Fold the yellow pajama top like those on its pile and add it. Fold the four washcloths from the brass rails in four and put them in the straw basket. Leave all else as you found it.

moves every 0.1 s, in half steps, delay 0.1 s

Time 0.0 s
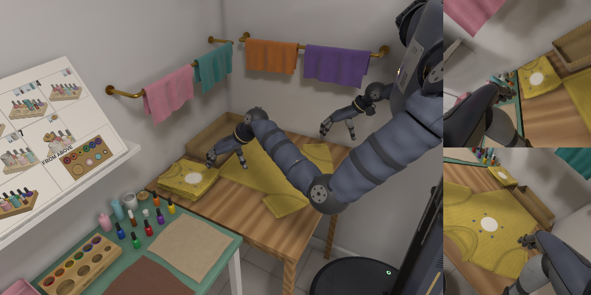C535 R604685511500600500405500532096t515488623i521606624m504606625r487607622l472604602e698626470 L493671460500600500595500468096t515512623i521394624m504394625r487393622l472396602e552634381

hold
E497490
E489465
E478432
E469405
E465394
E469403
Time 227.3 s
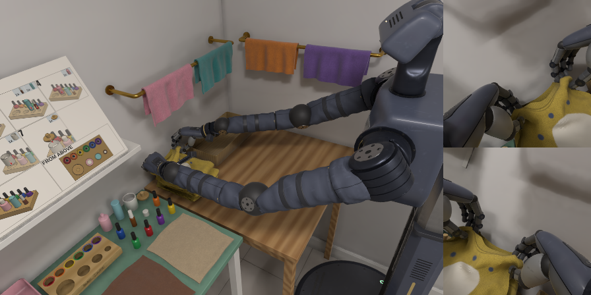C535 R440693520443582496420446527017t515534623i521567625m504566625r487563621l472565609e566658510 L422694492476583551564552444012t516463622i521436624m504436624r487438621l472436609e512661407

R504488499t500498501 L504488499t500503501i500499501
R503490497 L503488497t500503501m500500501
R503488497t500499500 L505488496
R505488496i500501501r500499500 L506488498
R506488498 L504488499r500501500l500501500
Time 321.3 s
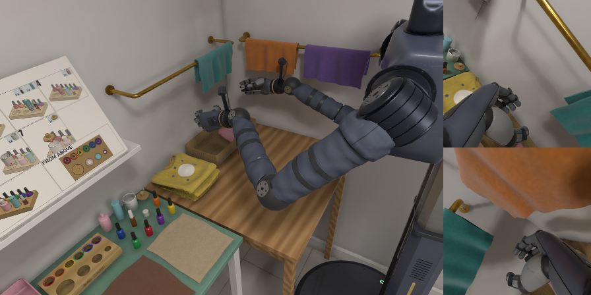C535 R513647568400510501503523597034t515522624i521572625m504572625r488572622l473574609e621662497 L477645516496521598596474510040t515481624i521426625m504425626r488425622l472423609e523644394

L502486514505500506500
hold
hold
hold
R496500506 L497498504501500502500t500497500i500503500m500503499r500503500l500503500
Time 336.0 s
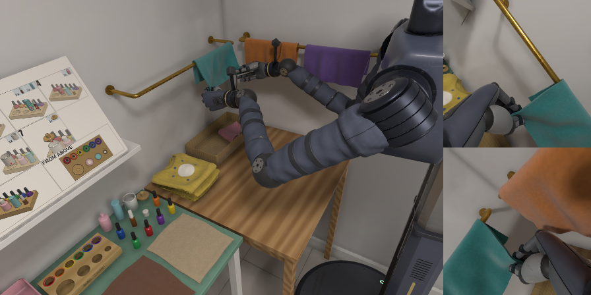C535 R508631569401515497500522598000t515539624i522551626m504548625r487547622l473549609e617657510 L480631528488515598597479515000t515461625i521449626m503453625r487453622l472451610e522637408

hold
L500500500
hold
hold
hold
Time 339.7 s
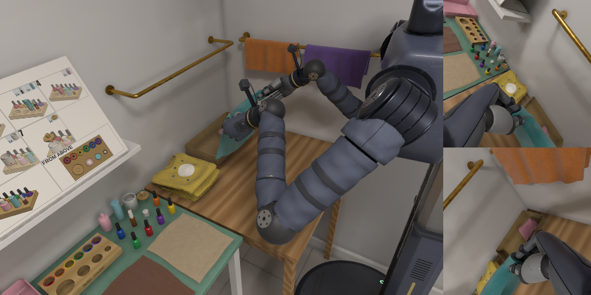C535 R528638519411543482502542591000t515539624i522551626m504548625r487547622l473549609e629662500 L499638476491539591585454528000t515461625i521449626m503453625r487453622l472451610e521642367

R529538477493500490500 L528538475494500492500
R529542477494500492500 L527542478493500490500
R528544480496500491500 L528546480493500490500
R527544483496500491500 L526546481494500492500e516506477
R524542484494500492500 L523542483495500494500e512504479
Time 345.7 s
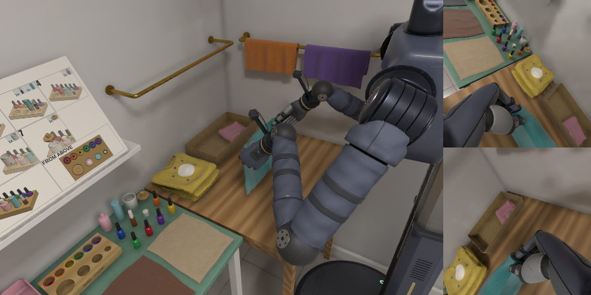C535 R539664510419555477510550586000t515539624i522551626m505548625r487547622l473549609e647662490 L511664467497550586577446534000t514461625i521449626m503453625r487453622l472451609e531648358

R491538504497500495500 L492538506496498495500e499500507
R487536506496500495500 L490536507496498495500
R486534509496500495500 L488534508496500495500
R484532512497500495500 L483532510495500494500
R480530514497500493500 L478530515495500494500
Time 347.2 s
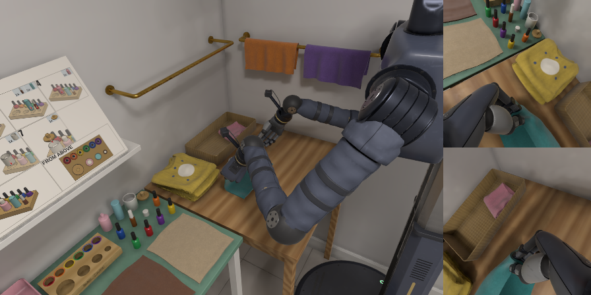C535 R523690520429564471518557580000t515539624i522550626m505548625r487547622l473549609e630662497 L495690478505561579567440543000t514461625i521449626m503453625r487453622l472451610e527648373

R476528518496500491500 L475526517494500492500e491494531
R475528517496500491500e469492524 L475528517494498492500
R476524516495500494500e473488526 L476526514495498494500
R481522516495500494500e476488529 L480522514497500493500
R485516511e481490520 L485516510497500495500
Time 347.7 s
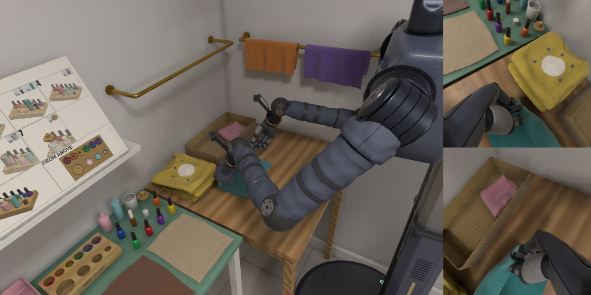C535 R517697525434567467522560577000t515539624i522550626m505548625r487547622l473549609e621661502 L488697482509564576563437546000t514461625i521449626m503453625r487453622l472451610e525647381

R490512507498500496500e485494511 L490512507
R495506504 L495506503497500499500
hold
L500498500500500500500
hold
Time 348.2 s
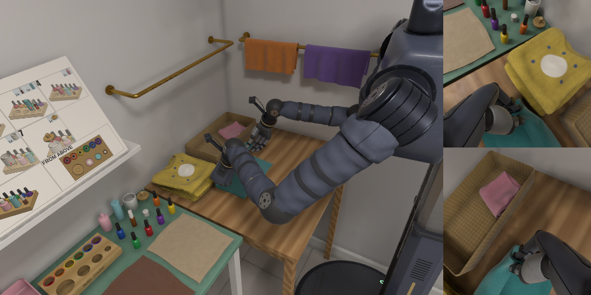C535 R514700526436569466524560576000t515539624i522550626m505548625r487547622l473549609e618659504 L486700484511566575561436547000t514461625i521449626m503453625r487453622l472451610e524646385

hold
R505500497499500498500 L503502496497500499500
R510502493498500496500 L508502494
R515504490497500495500 L515502490496500497500
R519504489496500495500 L521506488494498496500
R523506487495500494500 L524506486491498495500
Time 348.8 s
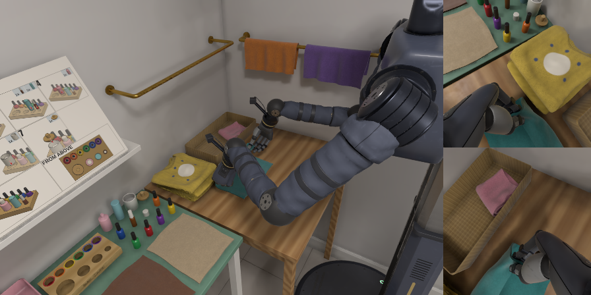C535 R516701525437570465525561575000t515539624i522550626m505548625r487547622l473549609e618659504 L487701483511567574560436548000t514460625i521449626m503453625r487453622l472451609e524646384

R524510486495500494500 L526508485490498494500
R524510486496500491500 L524510486490498494500
R524510486496500491500 L524510486491498495500
R524510484497500490500 L523510487491500495500
R524512484497502490500 L522512485490500494500
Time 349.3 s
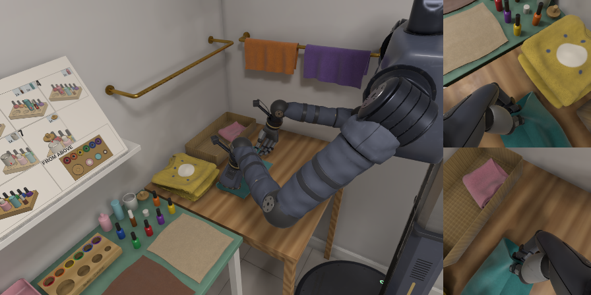C535 R523703521442572462530562572000t515539624i522550626m505548625r487547622l473549609e622660503 L495703479513572568556438555000t514460625i521449626m503453625r487453622l472451610e526647384

R522512485499502489500 L524514486490498494500
R523514487499502489500 L524514486491498495500
R523516487499500489500 L523516487491500495500e500502500
R522518485499500489500 L521516488491500495500
R518516487500502491500 L518516487489498496500t507457474
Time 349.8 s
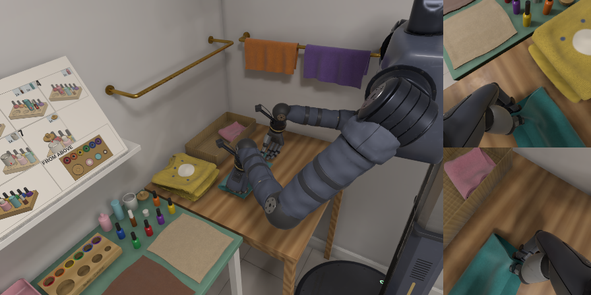C535 R529707517449577462537559572000t515539624i522550626m505548625r487547622l473549609e623661501 L501707475517577562553440560000t514460625i521449626m503453625r487453622l472451610e527648383

R516514488498502492500 L517514490492498497500
R514512491499500494500 L514512491494500496500
R511510495500500496500 L508510494495500498500
hold
R502502499499500498500 L502502499
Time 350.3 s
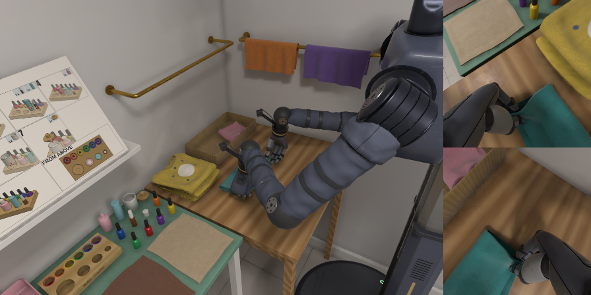C535 R533711515453580462541557571000t515539624i522550626m505548625r487547622l473549609e625662499 L504711473518580557551443564000t514460625i521449626m503453625r487453622l472451609e528649384

hold
hold
R501500502t506540477i496475487l500501500 L499500498t507457475m502511493
R502500504t504529485i498485492m500496496r499505500l498506501 L498500496t505469484i498516492m501503496r499494501l499495501
R503500507t501504497i499504499m499511500r499516501l498514501 L495500494t502495496i500497498m500489499r499482502l498487501
R506500508t501486500i500517500m500518501r499519500l499520501e507496510 L494500492t500515500i499483500m500481501r499481500l500477500
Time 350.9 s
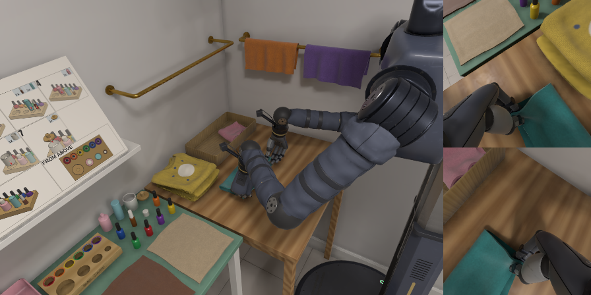C535 R533711515454580462541557571000t514539624i521551626m504549625r487549622l472551609e624662499 L504711472518580557551443565000t515460625i522449626m504452625r487451622l472449610e529649384

R507500510t501482501i501518500m500515500r501513499l500514500 L493500490t500518500i499482500m501485500r501488499l501483499
R507500510t501483501i500516500m500513500r501509499l501506499 L493500490t500517501i498484500m501487500r501492499l501492499
R507500510t500493501i500506500m500507500l501505499 L494500492t500507500i499495499l501497499
R507500510t500499500i500501500 L494500492t500501500m500497500
R507500510i500499500 L494498492i500501500
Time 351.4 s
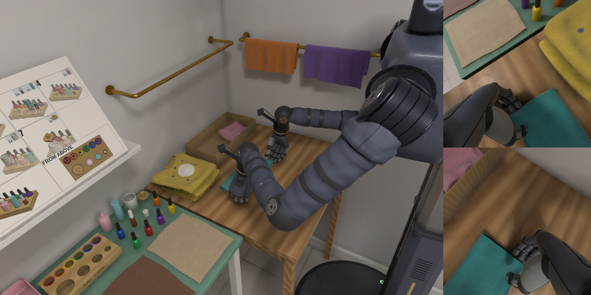C535 R535711517454580462541557571032t515523624i521571625m504569625r487569621l472569610e626661501 L503711470518580557551443565032t515477624i521429625m504431625r487431622l472429610e528649382

R506498508 L495498489
R507498510 L495500489
R507500510 L493500490
R507500510 L494500492
R506498508 L497500493
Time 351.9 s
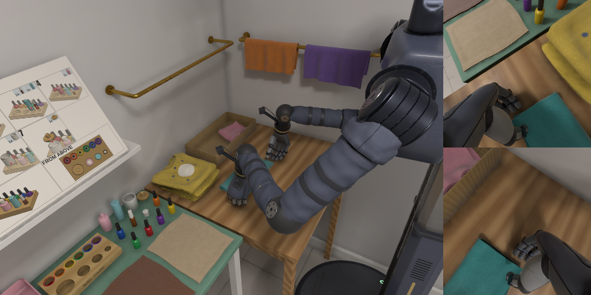C535 R537711520454580462541557571033t515523624i521571626m504571625r487570621l472573609e627661503 L501711467518580557551443565032t515477624i521430625m504430625r487430622l472427609e528649380

R505498506 L497500495
R503498505 L497498495
R498494505504500498500 L497490493
R493486508508498494500 L493482490
R488478512511496490500 L489472485
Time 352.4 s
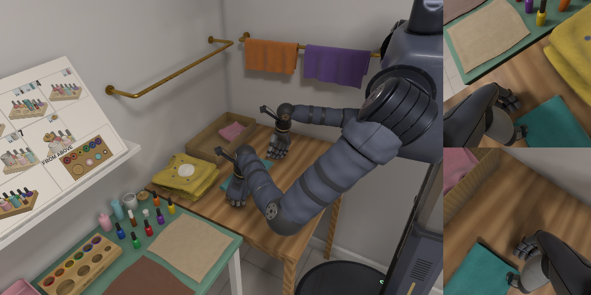C535 R538711522454580462541557571033t515523624i521571626m504571625r487570621l472573609e628661503 L500711466518580557551443565032t515477624i521430625m504430625r487430622l472427609e527648378

R486476513512496488500 L486464480e483486475
R485478511512498488500 L483458475506500504500
R484482508513500489500 L484458470511502508500
R485486505511500490500 L485458463513502509500
R485488505509502491500 L485458460514502511500
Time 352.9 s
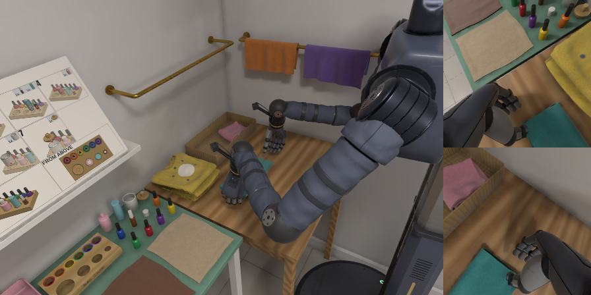C535 R534705526463588471545544578033t515523624i521571626m504571625r487570621l472573609e620659506 L496701460516579560553442562032t515477624i521430625m504430625r487430622l472427609e524646370

R485490505508502494500 L486460458514502511500
R485492501508502494500 L488464457514502511500
R488494497508502494500 L489468459514502511500
R488496494508500494500 L492472460513502509500e505478440
R494498496506500495500 L493478468510500506500e504478452
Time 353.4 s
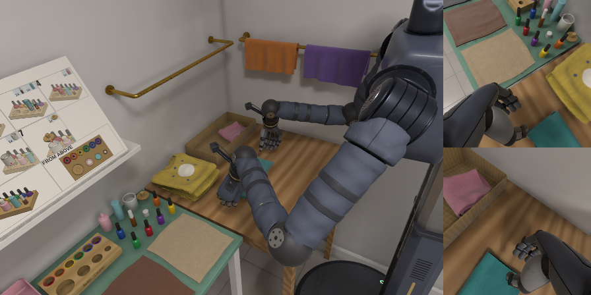C535 R531703527468592478548536580033t515523624i521571626m504571625r487570621l472573609e613658506 L493691450510572568559441555032t515477624i521430625m504430625r487430622l472427609e526642353

R496498495505500496500 L496484478507500505500
R496500497 L497492490
hold
L500500500
hold
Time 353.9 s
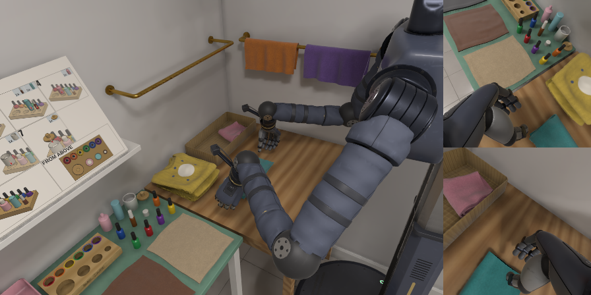C535 R529703526472594482549530581033t515523624i521571626m504571625r487570621l472573609e610657506 L491687444506568573563440550032t515477624i521430625m504430625r487430622l472427609e527639345

Rt500496500i500504500m500504500r500505500l500505500
R499502498502502499500t500495500
R496506495503502496500t500496500r500504500
R491510491505500496500
R488514488508500494500i500501500m500501500
R487516486510502493500
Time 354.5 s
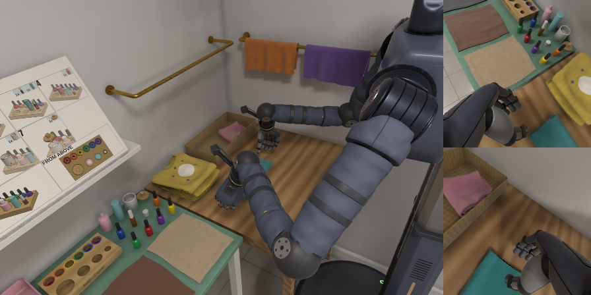C535 R528704525474595484551528582041t515518624i521575626m504575625r487576621l472578609e609657505 L491687444506568573563440550032t515477624i521430625m504430625r487430622l472427609e527639345

R488518488509502491500
R489520490509502491500
R491520491512502492500
R496520495510502493500
R498520496506502495500
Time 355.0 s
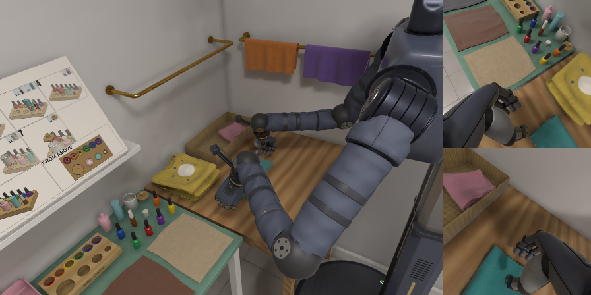C535 R526709522481598493554516583042t515518624i521575626m504576625r487576621l472578609e602656501 L491687444506568573562440550032t515477624i521430625m504430625r487430622l472427609e527639345

R499520498e492498502
R500520500502500499500
R501516502
R500510500
R500508500
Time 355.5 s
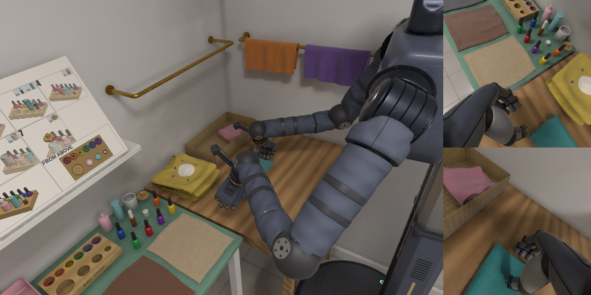C535 R525714522483599497555512583042t515518624i521575626m504576625r487576621l472578609e600656500 L491687444506568573563440550032t515477624i521430625m504430625r487430622l472427609e526639345

R500508500
R499508498
R499508498
hold
Rm500501502
L498500501
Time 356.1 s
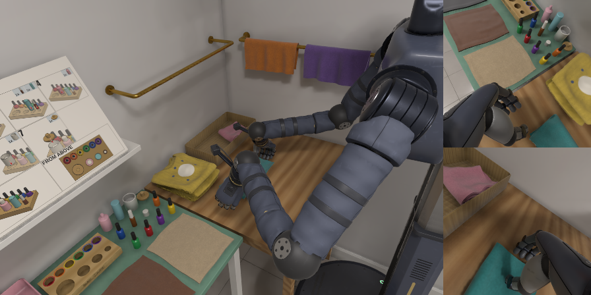C535 R525715522483599497555511583042t515518624i521575626m504575624r487576621l472578609e599655500 L491686444506568573563440550032t515477624i521430625m504430625r487430622l472427609e526639345

Rt500501500
Rt500505500i500495500m500498501r500496500l500497500
Rm500496501r500495500l500496500
Rt500505500i500494500r500495500l500496500
Rt500504500i500494500m500496501r500495500l500495500
Rt500504500i500494500m500496501r500495500l501495500
Rt500505500i500494500m500496501r500495500l501495500
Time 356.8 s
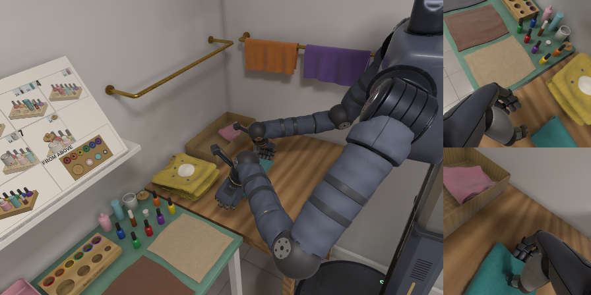C535 R525715522484599498555511583033t515522624i521569626m504571625r487570621l472573609e599655500 L491686444506568573563440550032t515477624i521430625m504430625r487430622l472427609e526639345

Rt500505500i500494500m500496501r500495500l500495500
Rt500505500i500494500m500496501r500495500l500495500
Rt500506500i500494500m500496501r500495500l500495500
Rt500506499i500494499m500496500r500495500l500494500
Rt500507499i500493499m500495500r500495500l500494500
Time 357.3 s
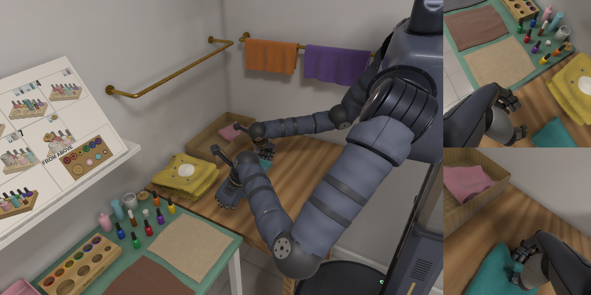C535 R525715522483599497555512583020t515527625i521560626m504564625r487562622l472565609e599655500 L491686444506568573563440550032t515477624i521430625m504430625r487430622l472427609e526639345

Rt500507499m500496500r500495500l500494500
Rt500502500i500495500m500496501r500495500l500494500
Ri500494499m500496500r500495500l500494500
Ri500493498m500495500r500495500l500494500
Ri500493498m500495500r500494500l500495500
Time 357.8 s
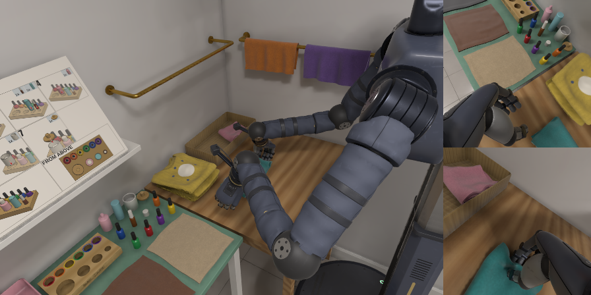C535 R525715522483598497555512583012t515528625i521554626m504557625r487553622l472554610e600656500 L491686444506568573563440550032t515477624i521430625m504430625r487430622l472427609e526639345

Rm500495500r500495500
Rm500495500
Ri499497499m500494499
Rt500514497i499495498m500498498
Rt502530490i498487494m500494496
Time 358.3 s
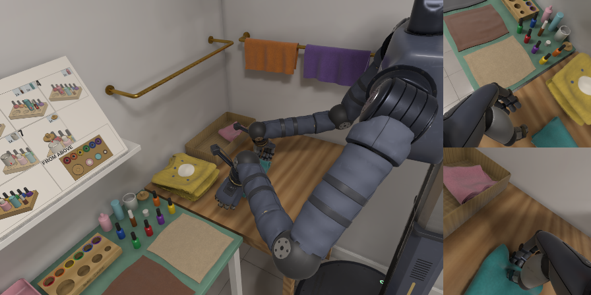C535 R525715522483598497555512583009t515527625i522551626m504550626r487547622l472549610e600656500 L491686444506568573563440550032t515477624i521430625m504430625r487430622l472427609e526639345

Rt505544480i497479490m501490494
Rt506545476i496476488m501488493
Rt505543477m501487493
R502506499t505543477i496475487m501486493
Rm503486493
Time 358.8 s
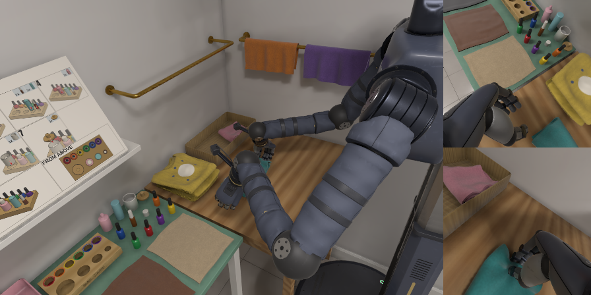C535 R525715522483598497555512583002t516534624i522550626m502551625r487547622l472549610e600656500 L491686444506568573563440550032t515477624i521430625m504430625r487430622l472427609e526639345

Rt505544476i496474486
hold
hold
R500508500
Rm501486492
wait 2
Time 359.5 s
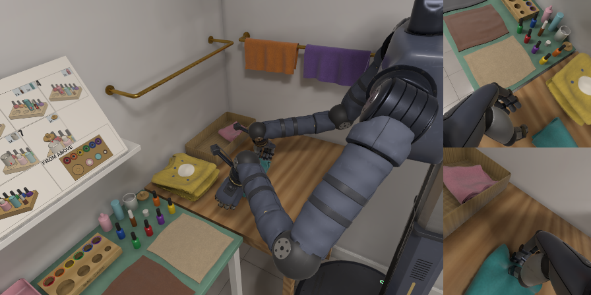C535 R525715522483598497555512583001t516534624i522550626m504551626r487547622l472549610e600655500 L491686444506568573563440550032t515477624i521430625m504430625r487430622l472427609e526639345

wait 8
R499502498
R498494496498500501500
R497482495
R497474493499498503500t505541479i496475487m501486493
R496468491497498504500t503534485i497479491m500489495
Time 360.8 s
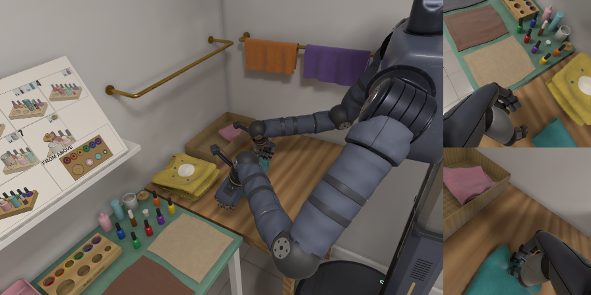C535 R525714521482598496555513583001t516534624i522551626m504551626r487547622l472549610e600656500 L491687444506568573562440550032t515477624i521430625m504430625r487430622l472427609e526639345

R495466489497500504500t502527490i497483493m501491496
R492468488497500504500t502525492i498486494m502492497
R489472485497500504500t502526491
R487472482495498504500
R485472478495498504500
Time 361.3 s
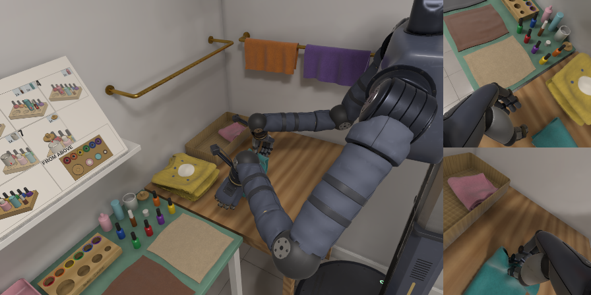C535 R523705518479597493553517583000t516533625i525547625m503548626r487547622l472549610e600656500 L491686444506568573563440550032t515477624i521430625m504430625r487430622l472427609e526639345

R484474476495500504500
R483476475495500504500
R483480473495500504500
R482486471495498504500
R480490472495498504500e488496493
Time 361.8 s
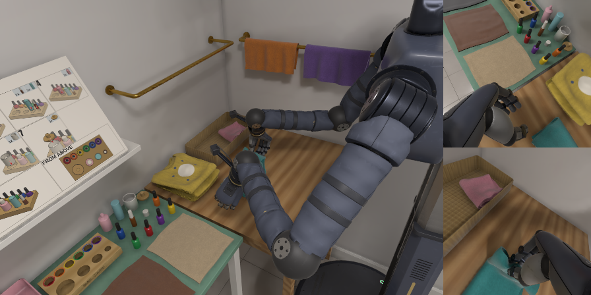C535 R518698511475596489552523582000t516533626i525547625m503548626r487547622l472549610e597655497 L491687444506568573563440550032t515477624i521430625m504430625r487430622l472427609e526639345

R480494472496498506500e488496493
R479498470496500506500e487498486
R480500467495500504500
R481498469495498504500
R479500470495498504500e489494496
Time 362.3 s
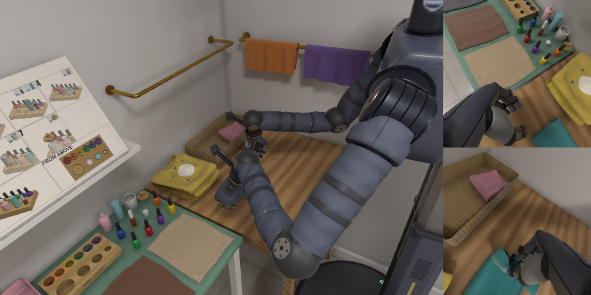C535 R513697504471595486550528582000t516533626i525547625m503548626r487547622l472549610e594655494 L491687444506568573563440550032t515477624i521430625m504430625r487430622l472427609e526639345

R480506472495500504500e487492506
R483514475495500504500e487492502
R484522476e489494501
R484526476496498502500e487492504
R485526478496498502500e487492511
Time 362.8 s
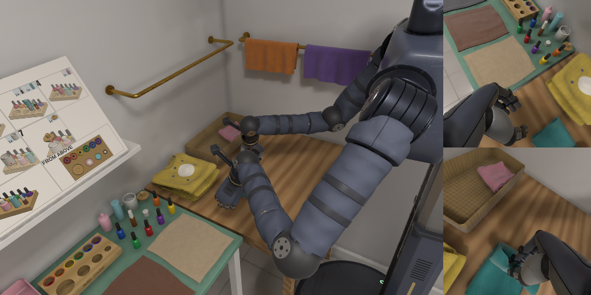C535 R507701495468593482548532581000t516533626i525547624m503547626r487547622l472549610e591653493 L491687444506568573563440550032t515477624i521430625m504430625r487430622l472427609e526639345

R489526481495500503500t502529489i495489495m502493496e489490510
R490528485t502526490i495490495e493494503
R492526488497498504500t502529489i495489495
R494522492t502526491i496489495
R497516493498500501500e496496502
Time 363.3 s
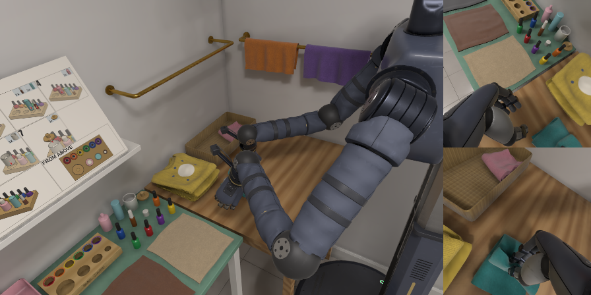C535 R504708491466592479547536581000t516534625i524549625m504548626r487547622l472549610e588651494 L491687444506568573562440550032t515477624i521430625m504430625r487430622l472427609e526639345

R498508496498500501500
hold
hold
hold
R499498498t501522492i497490496m500496497r500502500l500502500
R498496496t500507497i498503500m500508500r500508500l498510501
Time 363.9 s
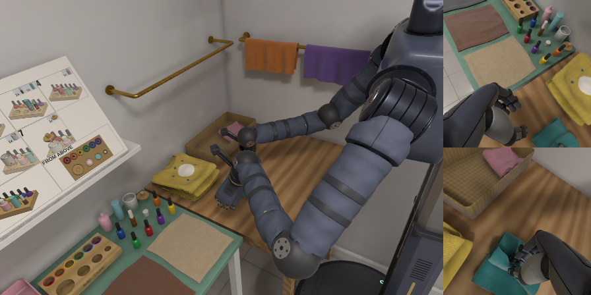C535 R504709490466591478546537580000t516534625i524549625m504548626r487547622l472549610e587651495 L491687444506568573563440550032t515477624i521430625m504430625r487430622l472427609e526639345

R495494494t499491499i498518501m500518501r500523501l498522501
R493494490t500485499i499520500m501520500r499525501l500522500e491492504
R492494488t500483500i498523498m501514499r501516499l502514499e488490508
R493494490498500501500t500492500i499512499m500510499r501507499l502507499e492492506
R491496486495500504500l501504499e496496502
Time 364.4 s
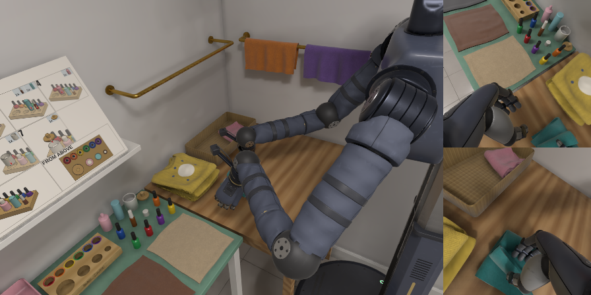C535 R503708488466591478546537580033t515521624i522570626m504569626r487572622l471573610e585649495 L491687444506568573563440550032t515477624i521430625m504430625r487430622l472427609e526639345

R490494485495498504500m500503500
R490494485495498504500
R489496487494498505500e498498505
R492496488494498505500e499496512
R493496490495500504500e499496512
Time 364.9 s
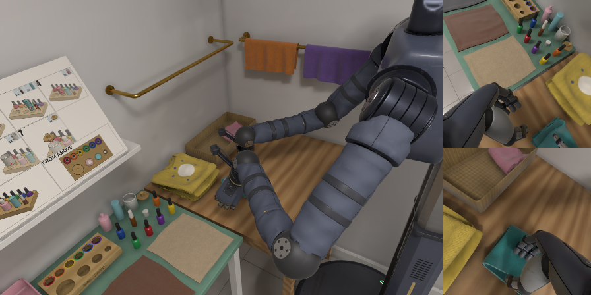C535 R500707485463589474545541579041t515519624i521575625m504575625r488575622l472577609e585649495 L491687444506568573563440550032t515477624i521430625m504430625r487430622l472427609e526639345

R494494492495500504500
R497494495
R498490496
R498490496
R496486497
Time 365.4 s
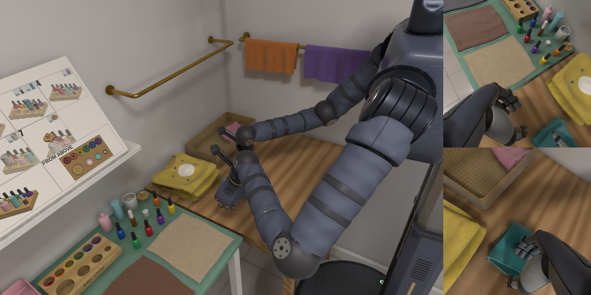C535 R499705482460587471543546578041t515519624i521575625m504575625r488575622l472577609e584648497 L491687444506568573563440550032t515477624i521430625m504430625r487430622l472427609e526639345

R498486496
R498482496
R499482498
R499482498
R500484500
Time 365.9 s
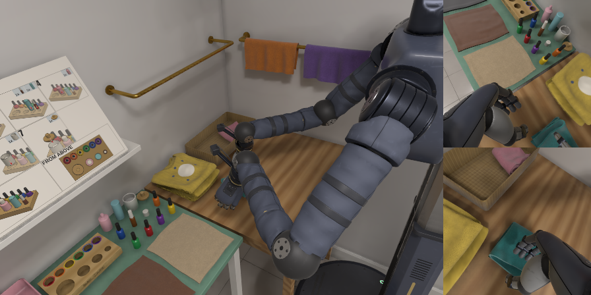C535 R498701481460587471543546578041t515519624i521575625m504575625r488575622l472577609e584648497 L491687444506568573563440550032t515477624i521430625m504430625r487430622l472427609e526639345

R500486500
R501490502
R503490507
R509490514502500499500
R514490520503500496500
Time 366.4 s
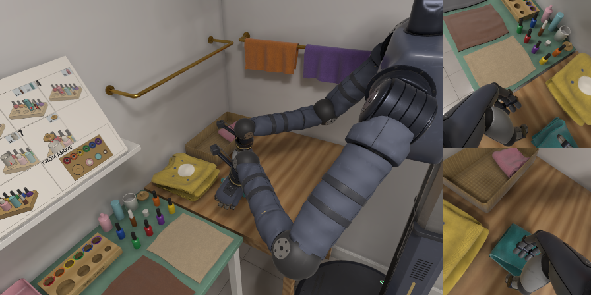C535 R498698482460587471543546578041t515519624i521575625m504575625r488575622l472577609e584648497 L491687444506568573563440550032t515477624i521430625m504430625r487430622l472427609e526639345

R518490524505500496500
R521492530505502493500
R523496534505502493500e507496523
R523502534507502492500
R523508534508502489500
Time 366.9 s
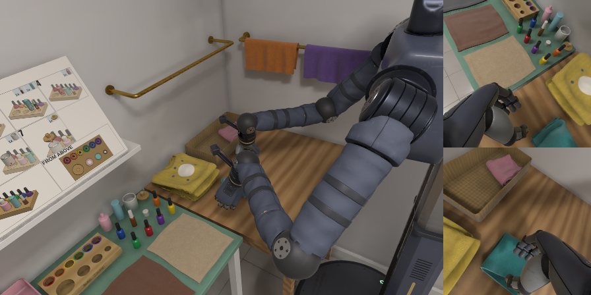C535 R503695488464590474545541579041t515519624i521575625m504575625r488575622l472577609e586647502 L491687444506568573563440550032t515477624i521430625m504430625r487430622l472427609e526639345

R520514528506502490500
R517518525505502493500
R514518520505500493500
R510514515504500494500
R504508509
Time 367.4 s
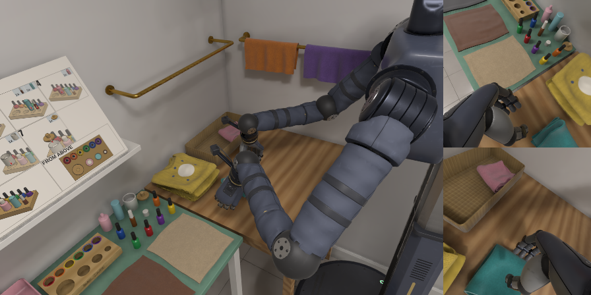C535 R508699497471594481549532581041t515519624i521575625m504575625r488575622l472577609e587647505 L491687444506568573563440550032t515477624i521430625m504430625r487430622l472427609e526639345

hold
hold
hold
R502504499
R503508501502500499500
R504512503
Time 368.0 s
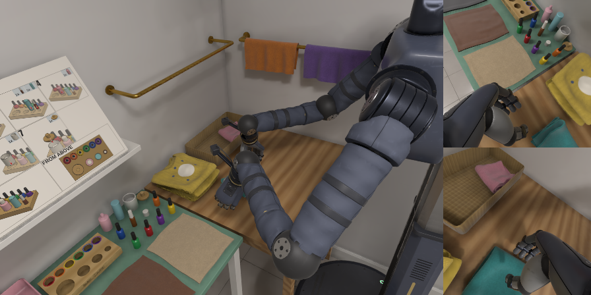C535 R509701498472594482550531581041t515519624i521575625m504575625r488575622l472577609e588647505 L491687444506568573563440550032t515477624i521430625m504430625r487430622l472427609e526639345

R504516503502498499500
R504520505503498496500
R504520505503498496500
R504522503503498496500
R503524501
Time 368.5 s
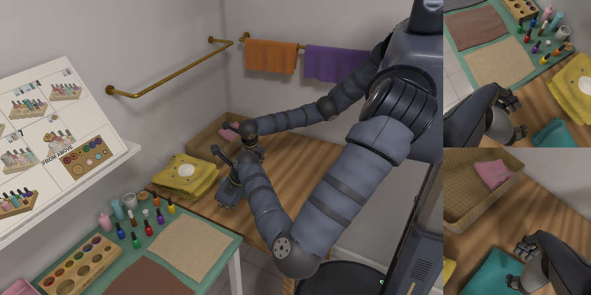C535 R510705499474595483549528582041t515519624i521575625m504575625r488575622l472577609e588648504 L491687444506568573563440550032t515477624i521430625m504430625r487430622l472427609e526639345

R503522501501498497500
R503522501
R500522500502498499500
R500518500
R500514500
